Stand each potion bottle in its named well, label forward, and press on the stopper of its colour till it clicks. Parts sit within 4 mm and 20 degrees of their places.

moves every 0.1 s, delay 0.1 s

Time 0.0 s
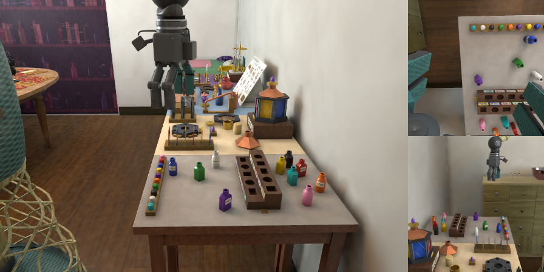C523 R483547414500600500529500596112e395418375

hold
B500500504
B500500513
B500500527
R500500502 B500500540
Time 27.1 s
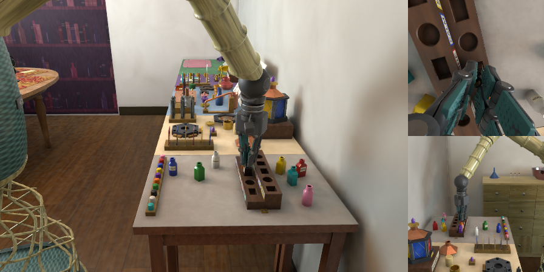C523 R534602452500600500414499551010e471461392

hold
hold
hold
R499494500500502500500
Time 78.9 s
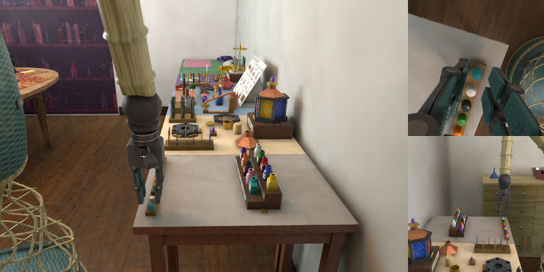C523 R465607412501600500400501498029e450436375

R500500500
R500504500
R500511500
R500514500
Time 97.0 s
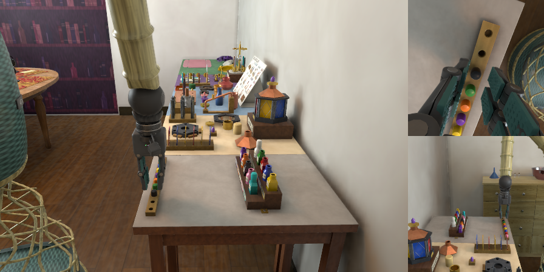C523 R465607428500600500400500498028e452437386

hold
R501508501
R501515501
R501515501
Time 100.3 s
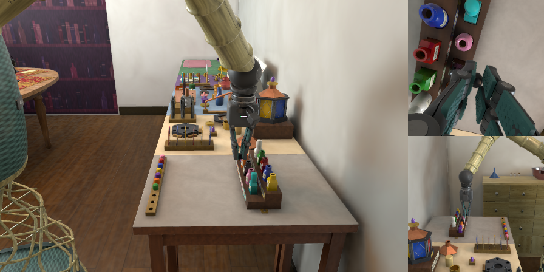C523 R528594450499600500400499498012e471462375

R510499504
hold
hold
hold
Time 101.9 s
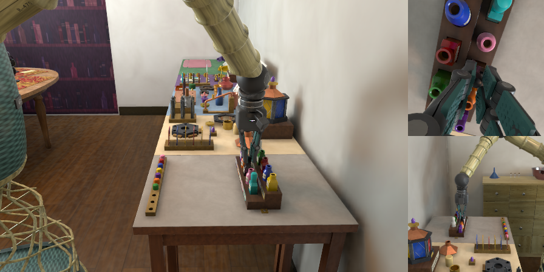C523 R534599452502600500400502498012e474467380

hold
R499512500
R499503500
R499501500
R499500500
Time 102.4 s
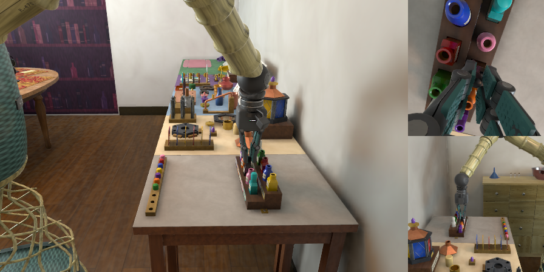C523 R534599452501600500400501498012e474466380

hold
hold
R500500499500500501517
hold
R500500500
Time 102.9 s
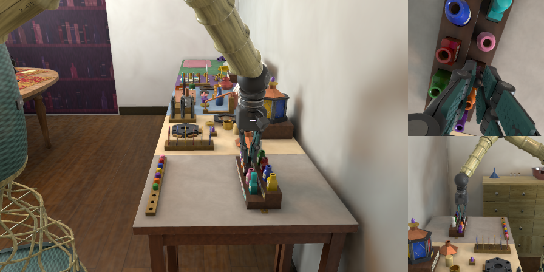C523 R534599452500600500400500498017e474466380

hold
R499495501e500499496
R500486500e497494493
R497480499e493489493
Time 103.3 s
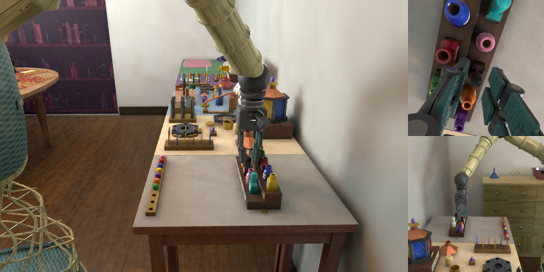C523 R534598452500600500400500498029e474466379

R492481499e492488493
R484487497
R474495494
R462502491
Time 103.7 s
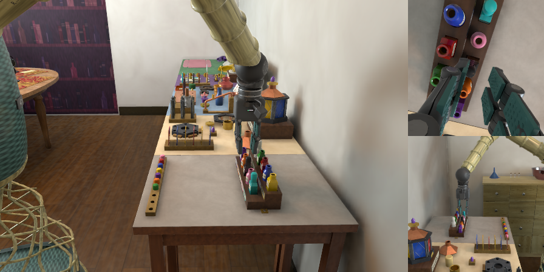C523 R530591451500600500400500498029e471461376

R452506488
R446509487e485480492
R444511487e486482495
R444513486
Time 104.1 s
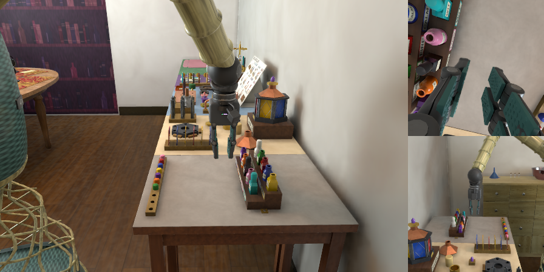C523 R511593446500600500400500498029e464452373

R444513487
R444513487
R445514487e488484515
R449514488500500501500e489487519
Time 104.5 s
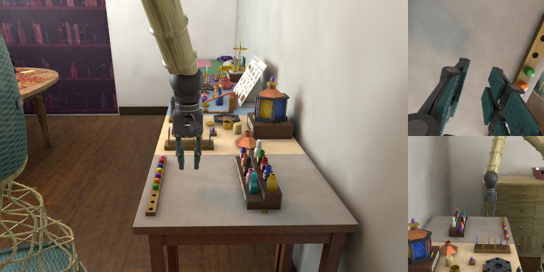C523 R486599441501600500400501498029e458443377

R458512490e490488524
R469511493e493492524
R480510495e497497519
R489507497
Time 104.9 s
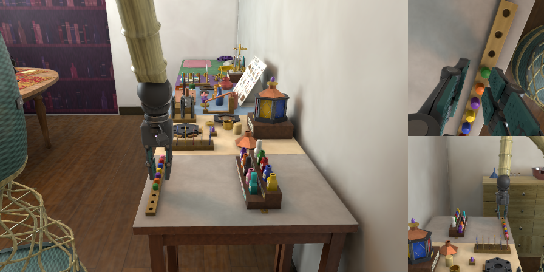C523 R467605436500600500400500498029e453438387

hold
hold
hold
hold
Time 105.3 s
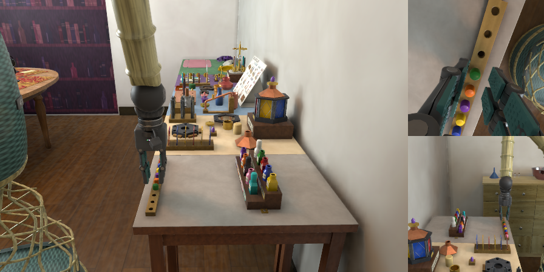C523 R465606435500600500400500498029e453438391

R501508501
R501515502
R501516502
R500512500
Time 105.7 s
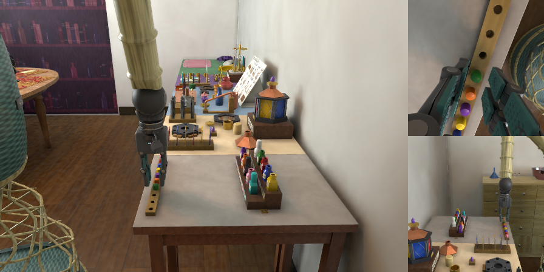C523 R465610436499600500400499498029e454440394

R499506500
hold
hold
hold
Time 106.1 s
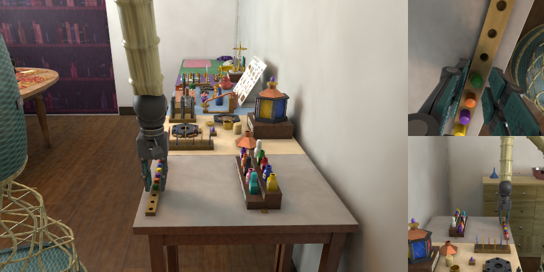C523 R465613436499600500400499498029e456442399

R500500500500500500471
hold
hold
hold
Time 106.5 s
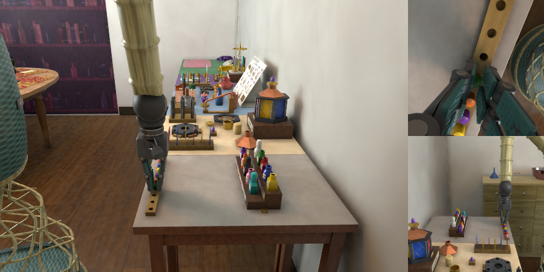C523 R465613436499600500400499498013e456442398

hold
hold
R500495500
R500487500
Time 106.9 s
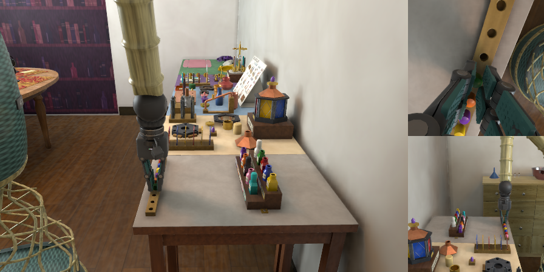C523 R465613436499600500400499498012e456442398

R503480501
R507477502
R516478504
R526479507
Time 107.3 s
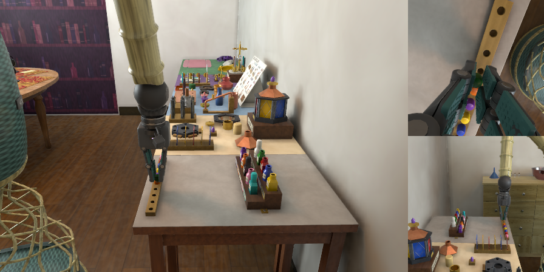C523 R467604436500600500400500498012e453438389

R537480511e508510467
R546482514e512515472
R553484515e513517481
R555484515e514517489
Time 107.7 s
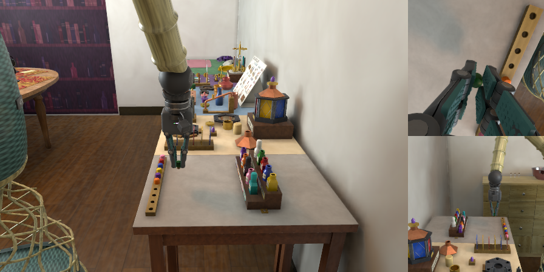C523 R485596441499600500400499498012e456442375

R555484516e514517495
R555485516e514517500
R555487516e514518505
R555488516e515519508
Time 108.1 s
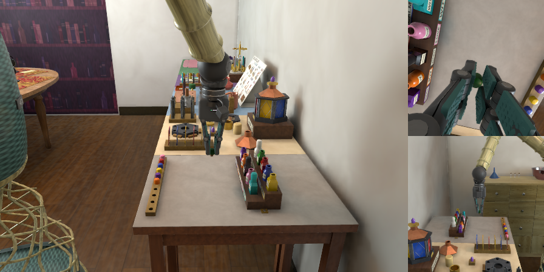C523 R509589448499600500400499498012e462450372

R555490516e516521511
R554493516e516522514
R549496515e515522516
R541500512500500498500e513520516
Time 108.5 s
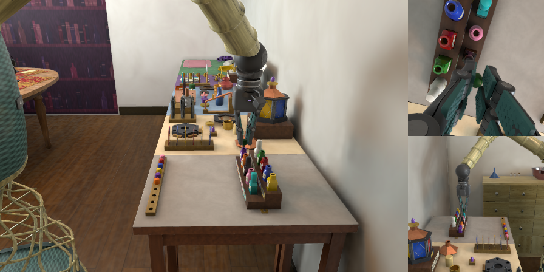C523 R533585454499600500400499498012e470459376

R531504509
R519509506
R510509504
hold
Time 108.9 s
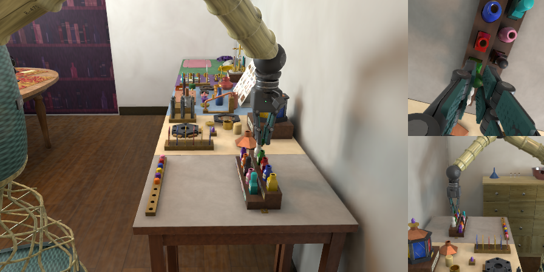C523 R545588458500600500400500498012e475467382

R500500500
hold
hold
R500504500
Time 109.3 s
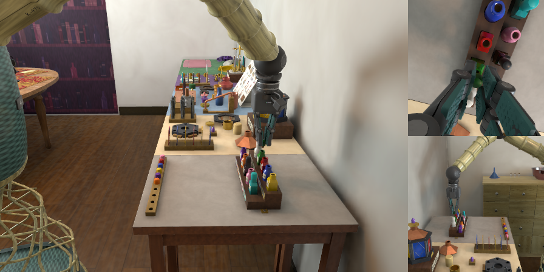C523 R545588458500600500400500498012e475468382

R499507500
R499508500
R500509500
R500510500
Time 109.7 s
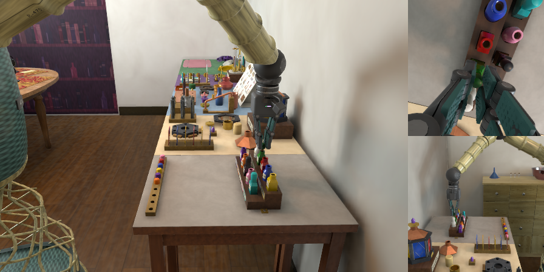C523 R545591458500600500400500498012e476469383

R500510501
R500511501
R499517500
R499522500
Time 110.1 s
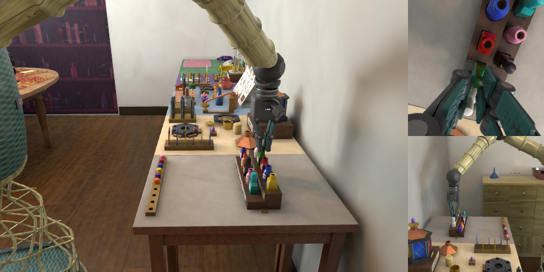C523 R545593458501600500400501498012e476470384

R499525499
R499525500
hold
hold
R499513500
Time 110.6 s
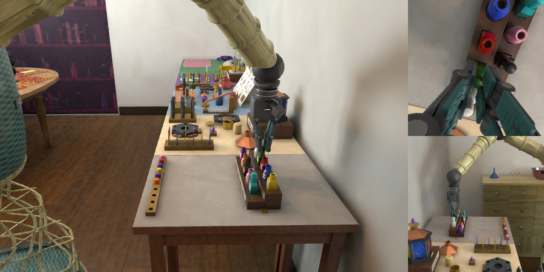C523 R545593458502600500400502498012e476471385

R499503500e501502496
R499501500
R499501499
hold
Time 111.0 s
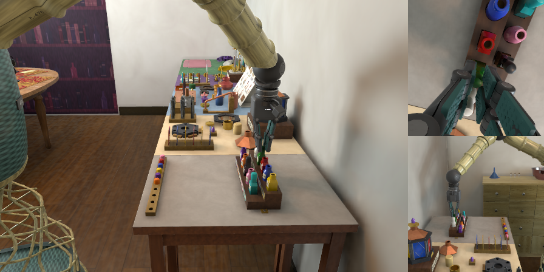C523 R545593458501600500400501498012e476470384

R500501500
R500501500500500501517
hold
hold
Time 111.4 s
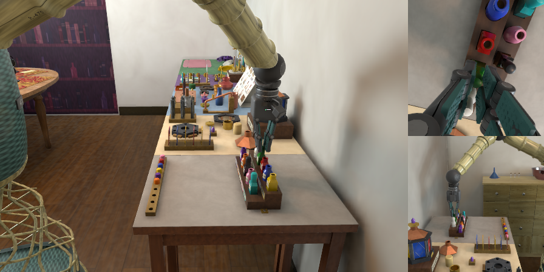C523 R545593458500600500400500498017e476471383

hold
R500498500
R500492500
R500487500
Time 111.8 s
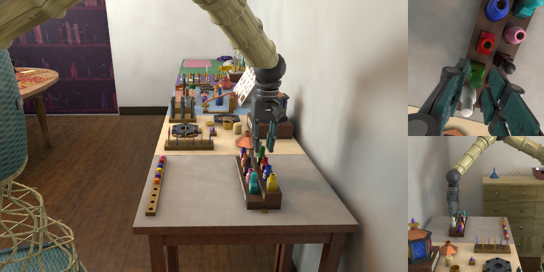C523 R545593458500600500400500498029e476471383

R498484500
R495486500
R487491498
R478497496
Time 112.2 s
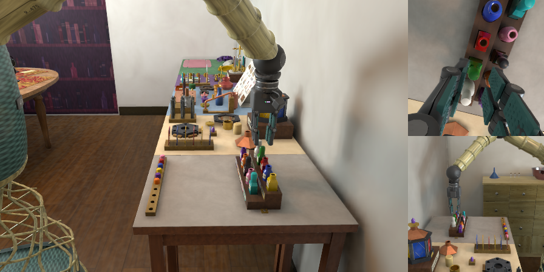C523 R544587457500600500400500498029e475467382

R464503494e490484489
R454507492e488481488
R446510490e486479490
R442512489e485478493
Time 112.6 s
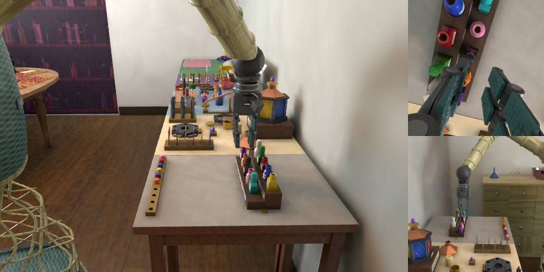C523 R527588455500600500400500498029e470460378

R439514489e485480497
R439515489e486481501
R439516489e487482506
R440516489e487482512
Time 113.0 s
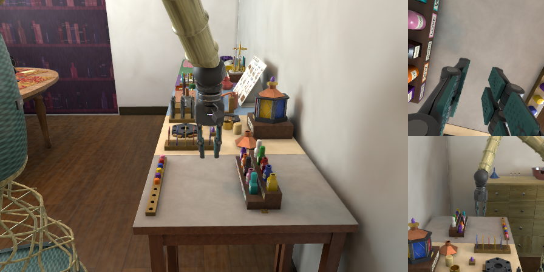C523 R501595450501600500400501498029e463450377

R441515490e486482518
R443515490e486484523
R451514491
R460514493
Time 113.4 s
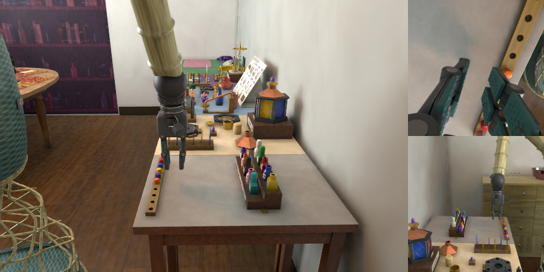C523 R475602445500600500400500498029e457442385

R473512495
R483509497
R493505499
R498502500
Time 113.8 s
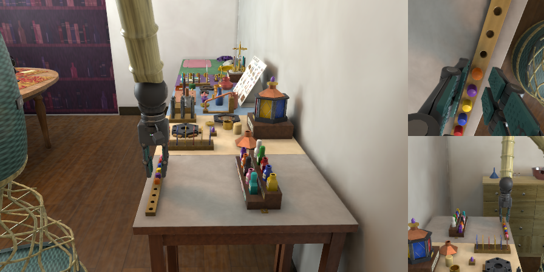C523 R465606443500600500400500498029e453438397

hold
hold
R500507501
R500513501
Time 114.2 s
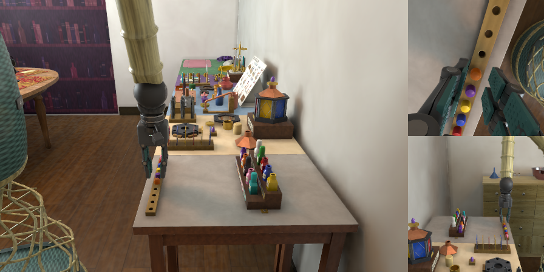C523 R465607443500600500400500498029e453439397

R501514501
R500511500
R499507500
R500502500
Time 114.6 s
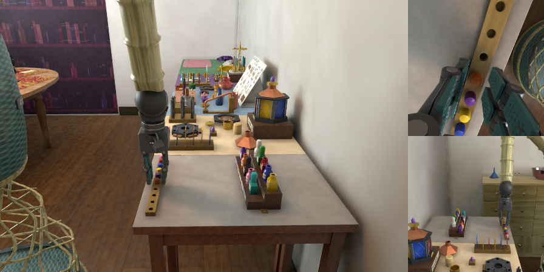C523 R465613443499600500400499498029e455442403

hold
hold
R500500500500500500471
hold
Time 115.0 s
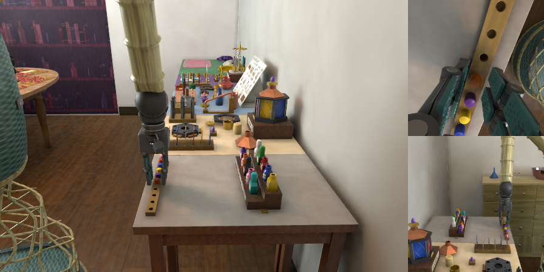C523 R465613443500600500400500498029e455442404

hold
hold
R500499500
R500491500
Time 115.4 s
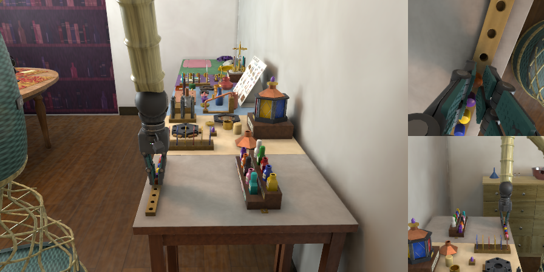C523 R465613443499600500400499498012e455442404

R501483501e497493478
R505479502
R511480503
R521481506
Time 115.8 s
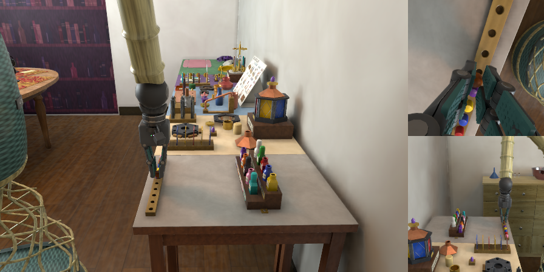C523 R466606444500600500400500498012e454439396

R531483510
R543485513
R551487515
R555487517e517520485
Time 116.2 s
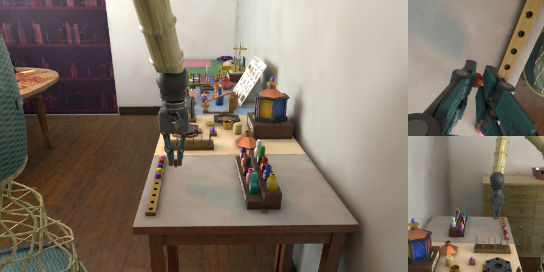C523 R482598448499600500400499498012e457442384

R555488517e517521491
R556490517e516521498
R556491517e516521504
R555493517e516522508
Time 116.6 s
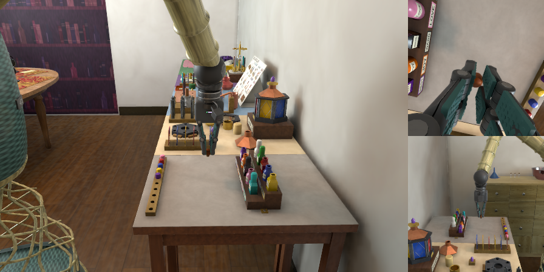C523 R506593456499600500400499498012e464451379

R553495516e516523511
R546499514e514522512
R537501512e512519511
R525505508e509515510
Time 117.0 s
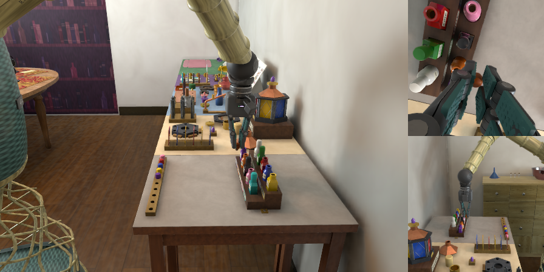C523 R528592462499600500400499498012e471461383

R515507505e506511508
R506506502e503506504
Re501501502
hold
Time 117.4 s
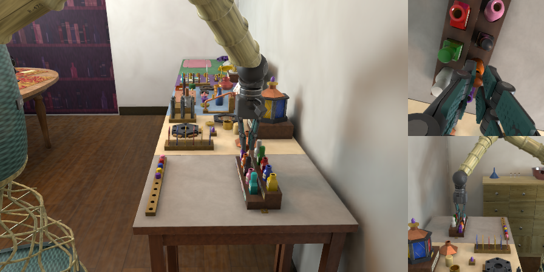C523 R534594463500600500400500498012e474467386

hold
R499503501
R499506502
R499508501
